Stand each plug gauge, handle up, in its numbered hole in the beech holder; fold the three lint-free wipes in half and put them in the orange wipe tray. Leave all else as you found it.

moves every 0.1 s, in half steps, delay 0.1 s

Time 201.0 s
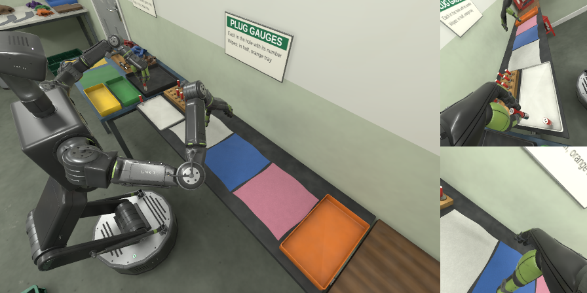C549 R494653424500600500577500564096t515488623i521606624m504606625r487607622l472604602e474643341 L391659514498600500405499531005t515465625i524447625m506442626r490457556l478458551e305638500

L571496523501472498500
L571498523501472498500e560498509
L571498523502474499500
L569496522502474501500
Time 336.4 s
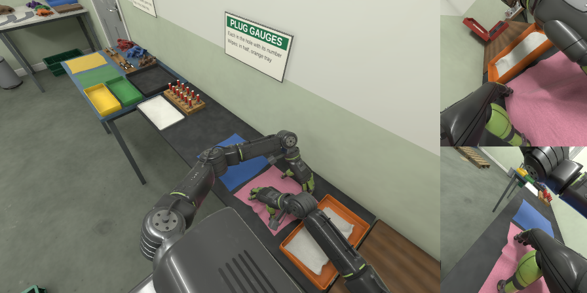C549 R538693337496600504436494577095t517496623i521606624m504607625r487607622l472603603e592654251 L576696361500600500436500577096t515512623i521394624m504394625r487393622l472398603e492650359

R501486496t498516502i500489501m500487500r500489500l500490505 L498484499t500484501i500516501m500512500r500511500l500511505
R499484496t498511500i500487500m500487500r500489500l500489504 L501482498i500513500m500512500r500511499l500510504
R499484498i500489500m500488500r500489500l500490503 L501482496t500489500i500512500m500512500r500511500l500509503
R500486500t499504499i500489500m500488500r500489500l500492501 L499484496t500488500i500512500m500512500r500511500l500508501
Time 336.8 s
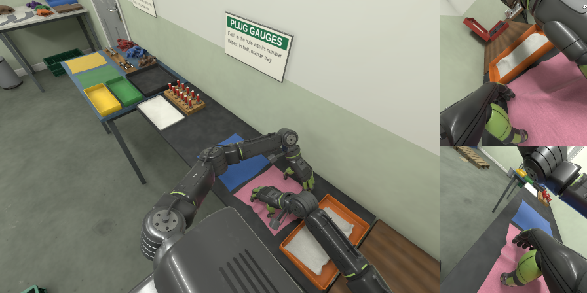C549 R538691337496600504436494577067t516509625i521592625m504592625r488594622l472590609e592654251 L576693361499600501436499577072t515497624i521410625m504409625r487406622l472409608e492649360

R498490499t500497499i500499500m500497500l500498500 L497488497t500493500i500506500m500505500r500512500l500507501
R498494499t500503500i500497500m500499500r500493500l500498500 L496494499t500495500i500505500m500505500r500510500l500505500
R496494499i500496500m500496500l500497500 L498496499498502499500t500499500i500501500m500501500l500503500
R498496501499500498500t500504500i500496500r500495500l500496500 L498496499t500494500i500504500m500502500
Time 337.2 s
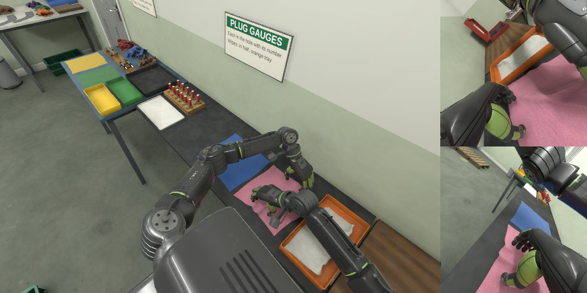C549 R538690337496600504436494577061t515510624i521587626m504586625r488584622l472585609e592653251 L575692361499600501436499577055t515488624i521419625m504418625r487419622l472417609e492648360

R498498501t500503500i500495500 L496496499t500498500i500501500
R498498501t500501500i500499500m499500500 L496496501t500491499i500505499m500504499
R496498501498500499500t500508499i500495500m500498500 L496496501t500501500i500499500m500502500
R496496501499500498500t500499500i500499500m499500500 L496496499i500499500
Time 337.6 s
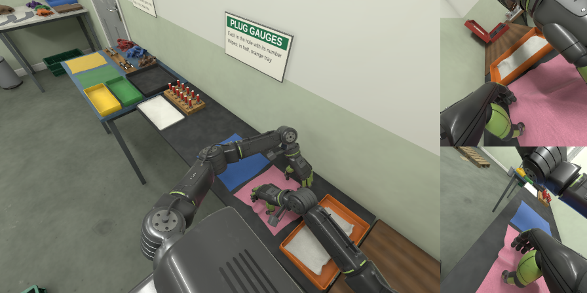C549 R537690338497600503436495577053t515513625i521582626m504581625r488580622l472582609e592652253 L574692362499600500436500577045t515482624i521423625m504421625r487420622l472418609e491648360

R496496501t500507500i500496500m500497500 L496498499
Rt500497500i500499500m500499500 L496498499500502500500
R498498499498500499500i500500499 L496496499
Ri500501500
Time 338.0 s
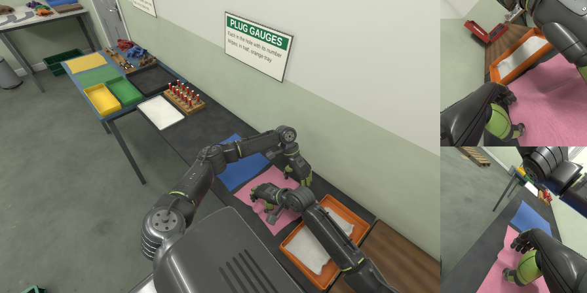C549 R537689338498600503436497577047t515517624i521578626m504579625r488580622l472582609e591651254 L574691363499600500437500578050t515485624i521421625m504421625r487420622l472418609e491648360

R498498499
L499498498
hold
R501500498 L499500498
R501504498 L499504498
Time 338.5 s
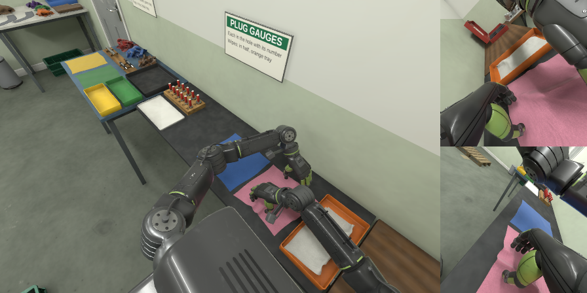C549 R536689339498600502436497577050t515514624i521579626m504579625r488580622l472582609e590651255 L573691363499600500437500578050t515485624i521421625m504421625r487420622l472418609e491648361

R499508498 L499506498
R499510498 L499508498
R499510498 L501510498
R501510496 L501510498
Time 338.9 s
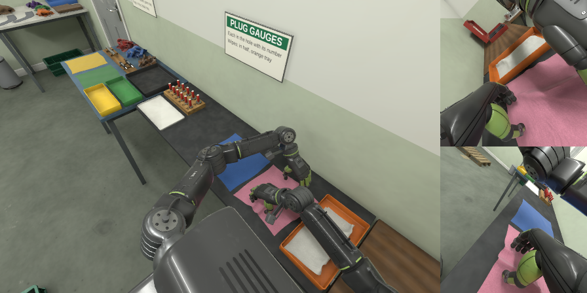C549 R536691339498600502436497577050t515514624i521579626m504579625r488580622l472582609e590652255 L573693363499600500437500578050t515485624i521421625m504421625r487420622l472418609e491649360

R501510496 L501508498
R501506498 L499504498
L499500496
hold
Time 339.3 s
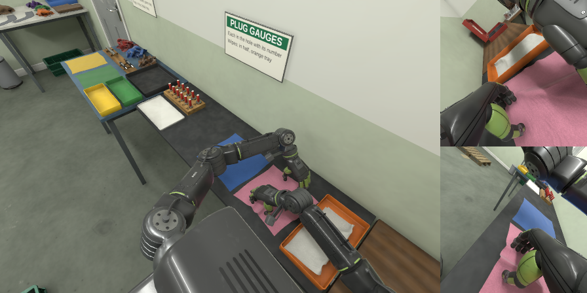C549 R536694339498600502436497577050t515514624i521579626m504579625r488580622l472582609e590653254 L573695363499600500437500578050t515485624i521421625m504421625r487420622l472418609e491649360

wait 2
R499502498t499501500 L501500498
L501504498
R499504498 L499506498
L499506498
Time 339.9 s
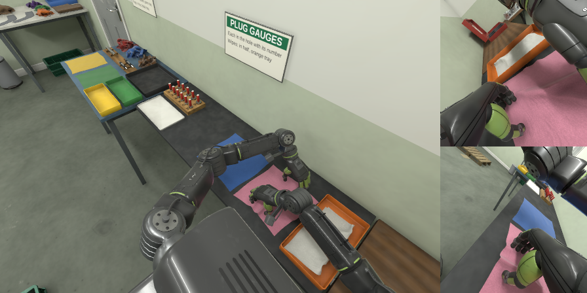C549 R536694339498600502436498577051t515513624i521579626m504579625r488580622l472582609e590653254 L573696363499600500437500578050t515486624i521421625m504421625r487420622l472418609e491650360

R501506498t500502501
hold
L498508499m499499500
hold
Rt500503500
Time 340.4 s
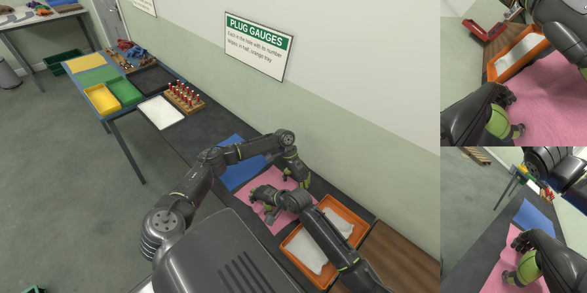C549 R536693339499600502436498577051t515514625i521579626m504579625r488580622l472582609e589653255 L573696363500600500437500578050t515486624i521421625m504421625r487420622l472418609e491650360

R501506498t500502500i500499500r500495500l500496500 L499506498t500499500r500504500l500504500
Rt501508499i500496500m500498500r500493500l500494500 Lt500493500i500504500m500502500r500506500l500506500
Rt501515498i500493499m500496500 L498506499498500499500t501486498i500507499m500504499
R501504496t501520496i500491498m500495499l500497500 Lt501481497i500509499m500505499
Rt501520497i500492499m500495499r500498499l500497500 Lt501481497i500508499m500505499r500502500l500502500
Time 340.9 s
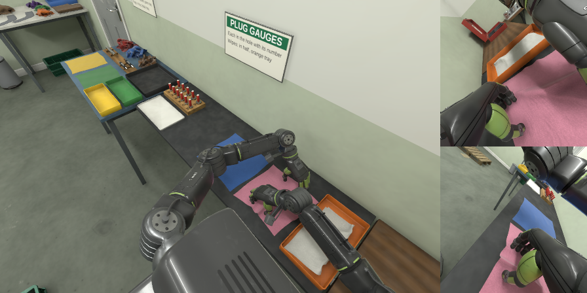C549 R536694339499600501436498577047t515514625i521576625m504577625r488574622l472576609e589653255 L573696363499600500437500578046t515484624i521424625m504422625r487425622l472423609e491650360

R498504499t501515497i500493499m500495499r500496499l500496500 Lt501483497i500506500m500504500r500503500l500503500
Rt500505499i500497500m500496500r500495500l500495500 Lt501490498m500504500r500504500l500504500
R499502498t500500501r500495500l500495500 L499504496t500499500r500505500l500505500
R499504498t500496502i500500501r500495500l500496500 Lt499503502m500502501r500505500l500505500
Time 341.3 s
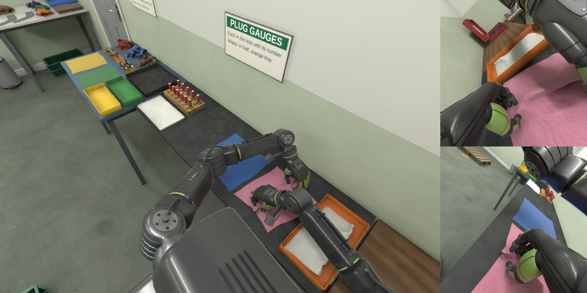C549 R536694339498600502436498577022t516532622i521567624m504572624r488570621l472572609e589654254 L573696363500600499437500578021t516466621i521432624m504428624r487429622l472427609e491650360

Rt500495502i500501501l500497500 L499506498t499505502i500499501r500504500l500504500
R501506496m500498501r500497500l500497500 Lt499504502r500503500l500503500
Rr500498500 L496508499m500502501r500503500l501503500
Rt500495501 Lm500502500
Rt500494501i500502500m500500501r500501500l500501500 Lt499505501i500497500m500501500r500499500l500499500
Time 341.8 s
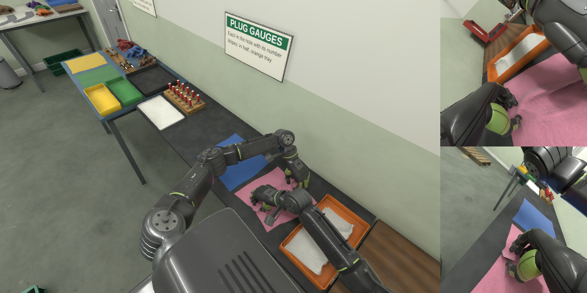C549 R536694339498600502436497577022t516531623i521568625m504569625r488564621l472567609e589654254 L574696362500600499437501578022t516469623i521433625m504430625r487435622l472433609e491650360

Rt500491501i500504500m500502500r500506500l500506500 Lt499508501i500496500m500498500r500494500l500494500
Rt500490501i500505500m500504500r500509500l500509500 Lt499510501i500494500m500497500r500491500l500491500
Rt499489502 Lt499511501m501496500
Rt499487503i500503501m500505501 L496506499t499513502i500495501
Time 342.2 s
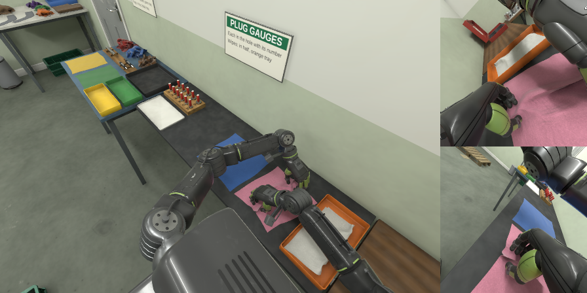C549 R536694339498600503436497577026t515530622i521571625m504571625r488571621l472573609e589654254 L574696362500600499437501578025t516470623i521430624m504429625r487429622l473427609e491650360

Rt499486503 Lt499514502i500495501m501496501
Rt500484503i500502501 Lt499514502
Rt500486502i500498500m500499500r500498500l500498500 L498508499t499507502i500498501r500503500l500503500
Rt500485502m500497500 Lt500498500i500503500m499501500r500505500l500505500
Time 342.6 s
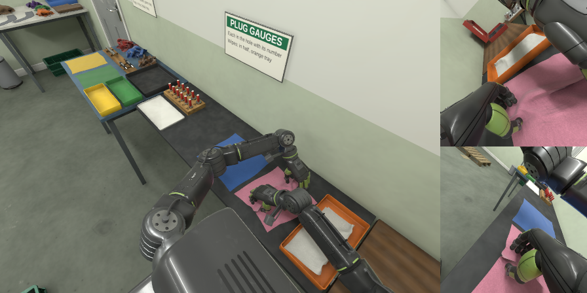C549 R536694339498600503436497577031t515527624i521574626m504574626r488573621l472575609e589654255 L574696362500600499437501578033t515475624i521426625m505426625r487427622l473425609e491650360

Rt500485502 Lt500490498i500507499m499503499
Rt500484502 L496508501t501485496i500510498m500505499
Rt500491502i500499500r500497500l501497500
Rt500502499i500496499m500498499r500494500l501494500 Lt501491498i500511498m500503500r500501500l500502500
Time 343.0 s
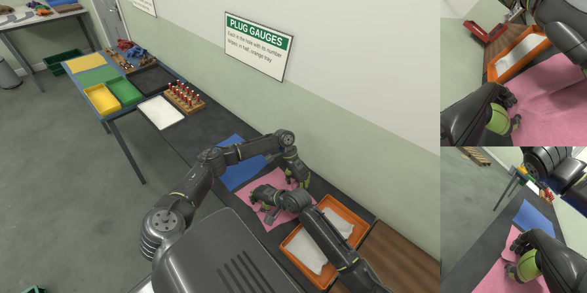C549 R536694339498600502436497577030t515526624i521571626m504571626r488571621l472574609e589654255 L574696362500600499437501578021t516464621i521428625m504429624r487432622l472430609e491650360

R504508493t501510498i500492499m500496499 Lm500503499r500502500
R503506495t501513496i500491498m500495498r500496500l500496500 L495508503t500499501m500502500r500503500l500503500
Rt501512497m500496499 Lm500502500r500503500
Rt501511497i500494498m500497499r500498500l500498500 Lt500498500i499507499m500502500r500503500l500503500
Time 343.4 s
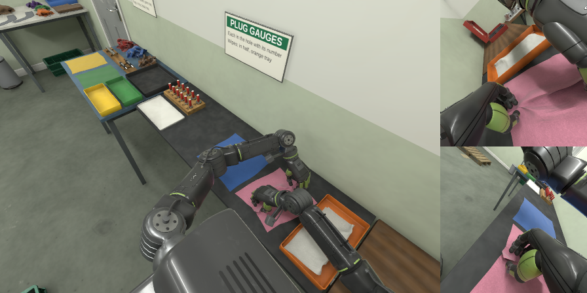C549 R536694339498600502436497577015t516535622i521564624m504567624r488565621l473568609e589654254 L574696362500600499437501578012t517459621i521432625m504432624r487434622l472432609e491650360

R501504498m500497500r500498500l500497500 Lt500499500
R501504496t500501500r500498500 Lt499503501i500506499m500501500r500502500l500502500
R501506496t499497502i500498501m500499501r500498500l500498500 Lt499505502i500505500l500502500
Rt499494502i500500501m500500501r500498500l500498500 Lt499506502i500504500m500499501
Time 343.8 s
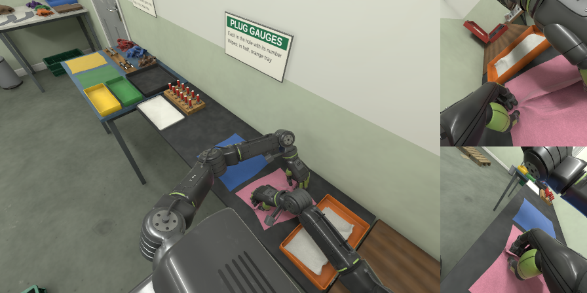C549 R536694339498600503436497577006t516542620i521561623m504565624r488563621l472565609e589654254 L574696362501600498437502578012t516460621i521432625m504434624r487437622l472435609e491650359

Rt499493502i500501501r500498500 Lt499505502i500503500r500501500
Rt500495502m500500501r500497500l500498500 Lt500504501r500502500l500501500
Rt500496502r500498500
Rt500495502i500502501r500501500l500501500 Lt500503501m500501500r500500499l500499500
Rt499493502i500504501m500501501 Lt500504501i500501500m500504500r500498500
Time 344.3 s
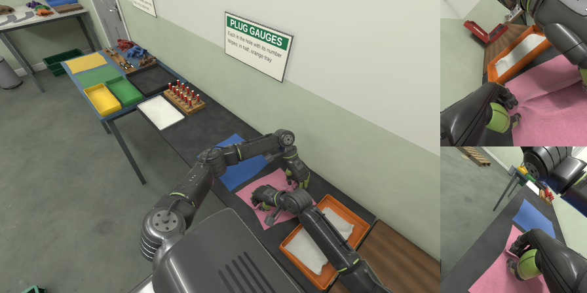C549 R536694339498600503436496577010t516538622i521561624m504564625r488560621l472562609e589654254 L574696362501600498437502578017t516465623i521432625m504433625r487439622l472436609e491650360

Rt500500501i500500501m500499500r500499500l500499500 Lt500498500i500504499m500501500r500499500l500499500
Rt500506498i500497499m500498499 Lt501491497i499507498m500502499l500501500
Rt501510497i500494498m500496499 Lt501486495i499511497m500503498r500501500
Rt501510496l500499500 L496508501m500503499
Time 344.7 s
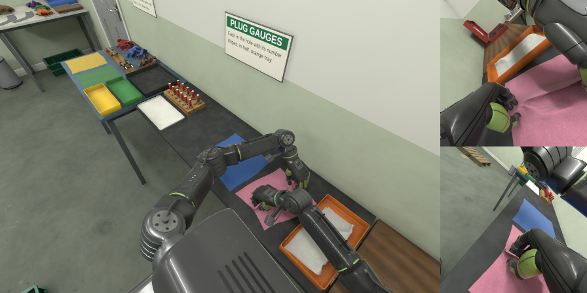C549 R536694339498600503436496577008t516539622i521561625m504563624r488559621l472562609e589654254 L574696362500600499437501578012t516461622i521432625m504435624r487438622l472436609e491650360

R503506497t501507498l500499500
Ri499494499m500499500r500499500 Lt500498500
R503506495499500498500m500499500 Li500506499r500501500
Ri499493499m500498500l500499500 Lt500498500m500501500l500501500
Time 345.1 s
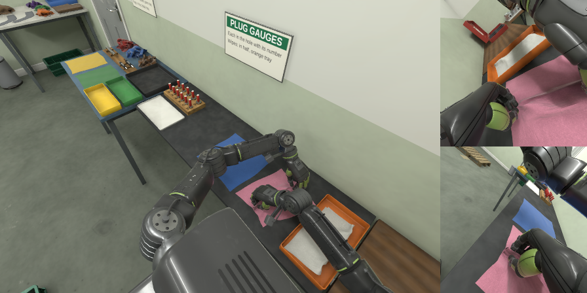C549 R536694339498600503436496577000t516546620i521561624m504561624r488559621l472561609e589654254 L574696362500600499437501578001t516453620i520437624m504438624r487438622l472436609e491650359

Rt501504498r500499500 L495508503i500507499
Ri500492498m500497500l500498500 Lt500497499m500502500r500501500l500502500
Rt501505498r500498500 Li500508498r500502500
hold
Lt500496499m500502499l501501500
Rl500499500
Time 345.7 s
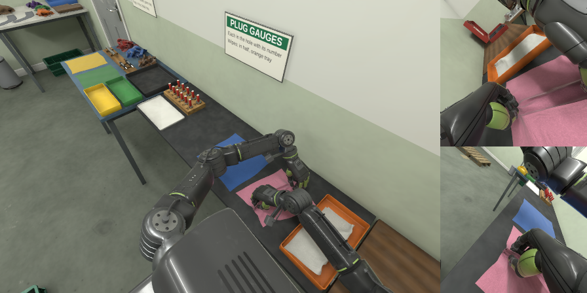C549 R536694339498600503436496577000t516546620i521560625m504559625r488556621l472558609e589654254 L574696362501600499437502578000t516452620i521437625m504439624r487441622l472439609e491650359

Ri500492498 L493508502
R503506495 Li500508498r500501500
Rt500506499m500498499 L496508501m500502500l500501500
Rt500506498i499491497m500497499r500499500 Li500509498
Rl500499500
Rt500506498 Lt500496498m500503499
Rr500499500 Lt500495498r500501500
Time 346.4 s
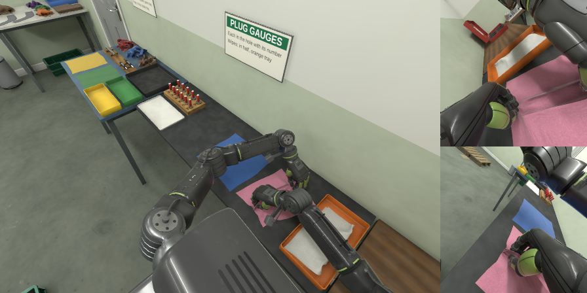C549 R536694339498600503436496577000t516546621i521560625m504559625r488555621l472557609e589654254 L574696362501600499437501578000t517452620i521437625m504439624r487442622l473440609e491650360

R505504495 L494506500l500501500
R505502495i500490497 L494502500
R505496497m501496498 L494498500i499509497
R505492497 L494492500
R503486497t500507497r500499500l500499500 L494488498
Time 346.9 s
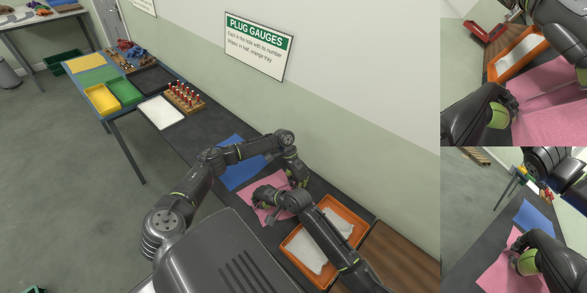C549 R536694339498600502436497577000t517546621i521560625m504559625r488555621l472557609e590654254 L573696362500600499437501578000t516452621i521438625m504440624r487443621l473441609e491650360

R503482497 L497484497
R501480496m500497499 L497478497
R501476496 L497474497502500501500
R501472496498500499500 L498472499
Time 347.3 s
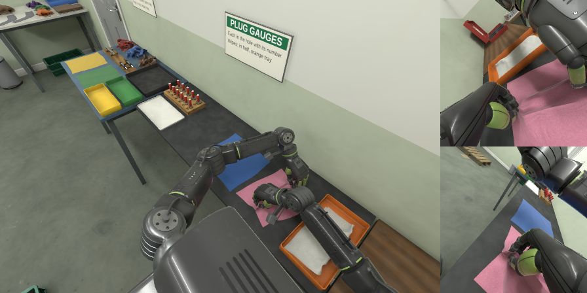C549 R537691339499600502436498577000t517546621i521559625m504557624r488554621l472556609e590652254 L573693363500600499437500578000t516452621i520438625m504439624r487443621l473441609e490649360

R501470496 L498470499
R502468494 L498468499
R502466494 L498466499
R503462495 L498462499
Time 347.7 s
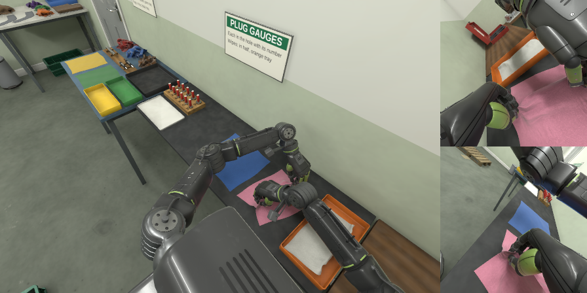C549 R537685338499600501436498577000t517546621i521559625m504557624r488554621l472556609e591649255 L572687363499600500437500578000t516452621i520438625m504439624r487443621l473441609e490647361

R503462495 L498460499
R502460494499500498500 L496460499
R502458494 L496460499
R501458496 L498458499
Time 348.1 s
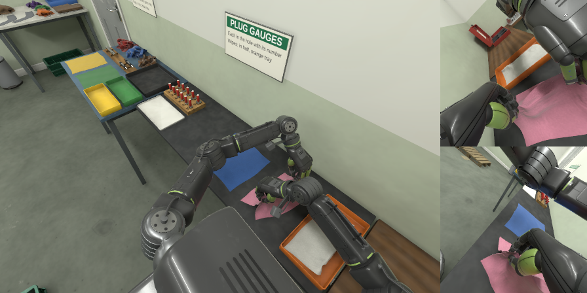C549 R538677338500600501436499577000t517546621i521559625m504556624r488554621l472556609e592644256 L572679364499600500437500578000t516452621i520438625m504439624r487443621l473441609e490643362

R503460495 L498458499502500501500
R503460495 L498460499
R502460494 L496462499
R502464494498500499500 L498462499e503474503
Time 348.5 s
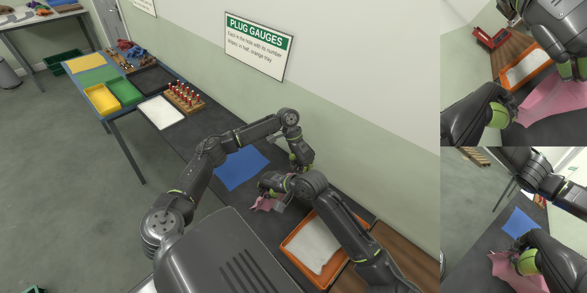C549 R539668337500600500436500577000t517546621i521559625m504556624r488554621l472556609e593640257 L571670364499600501437499578000t516452621i520438625m504439624r487443621l473441609e491639363

R501466496 L498466499e508478502
R501470496 L498468499e508484500
R502472494 L498472499501500502500
R502474494 L498472499
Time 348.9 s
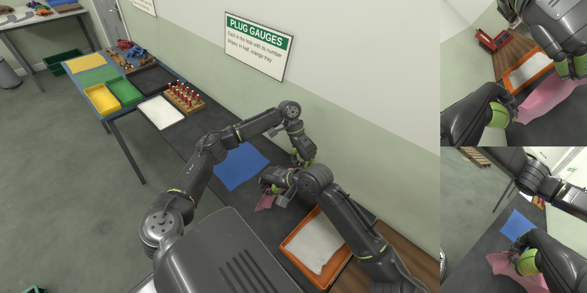C549 R539661337500600499436500577000t517546621i521559625m504556624r488554621l472556609e593636258 L571663365499600501437499578000t516452621i520438625m504439624r487443621l473441609e491635363

R501476496 L497476497
R501478496 L499478498
R501482496 L498484499
L499490498
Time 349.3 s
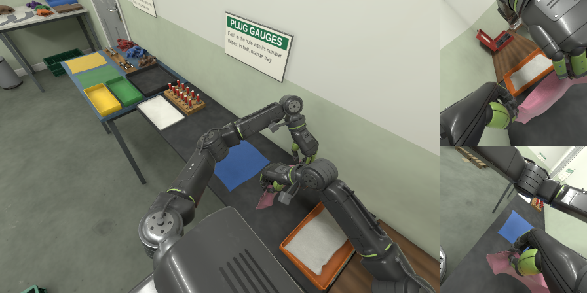C549 R539656336500600499436500577000t517546621i521559625m504556624r488554621l472556609e593633258 L571658365498600501437498577000t516452621i520438625m504439624r487443621l473441609e492632363

hold
hold
hold
hold
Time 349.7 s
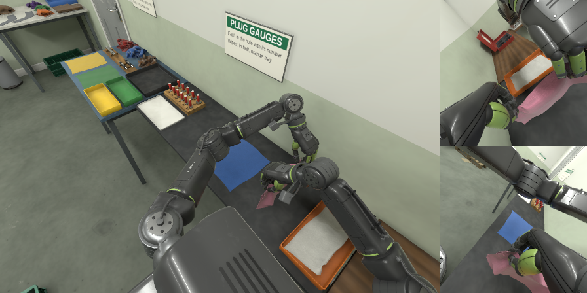C549 R540655336500600499436500577000t517546621i521559625m504556624r488554621l472556609e593632258 L571657365498600501437498577000t516452621i520438625m504439624r487443621l473441609e492632363

hold
hold
hold
hold
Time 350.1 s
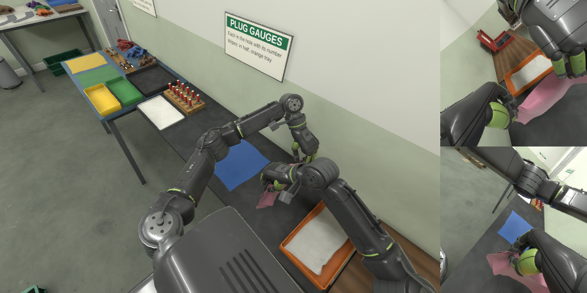C549 R540655336500600499436500577000t517546621i521559625m504556624r488554621l472556609e593632258 L571657365498600501437498578000t516452621i520438625m504439624r487443621l473441609e492632363

hold
hold
hold
hold
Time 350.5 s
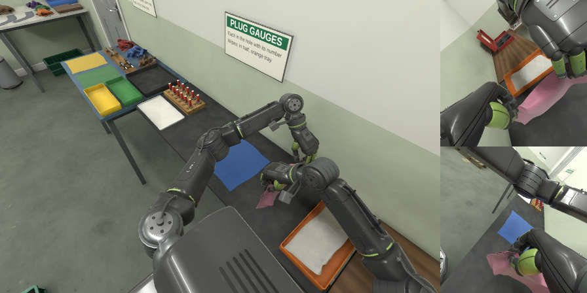C549 R540655336500600499436500577000t517546621i521559625m504556624r488554621l472556609e593632258 L571657365498600501437498578000t516452621i520438625m504439624r487443621l473441609e492632363

R501496496 L501498496
R502496494 L502498494
R504498491 L504496491
R507498487e508494492 L507496487
R510498486 L510498486
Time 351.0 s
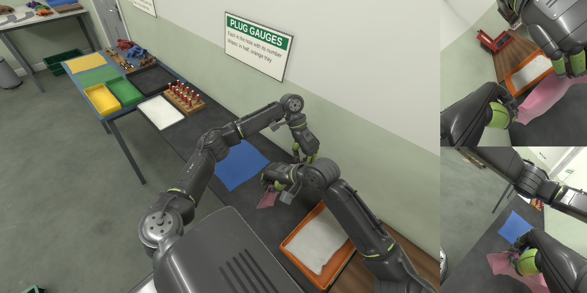C549 R540655335500600499436500577000t517546621i521559625m504556624r488554621l472556609e593632257 L571657365498600501437498577000t516452621i520438625m504439624r487443621l473441609e493632363

R513498483 L513498483
R515498481 L516496479
R516498479 L516496477
R519498476 L519498476501498498500
